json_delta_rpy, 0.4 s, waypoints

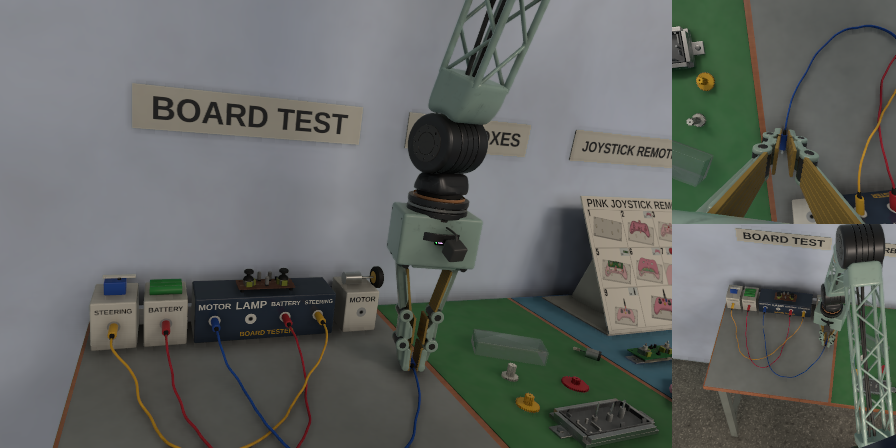R 214 -643 31, 0 0 -100, 97 -24 0, 11. Base. Camera 603 -48 416, -35 -90 -25, -94 34 11

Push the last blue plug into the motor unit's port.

{"arm": {"position": {"x": 14.7, "y": -47.8, "z": 20.0}, "rotation": {"roll": 0.0, "pitch": -0.1, "yaw": 8.2}, "grip": 0.00}}
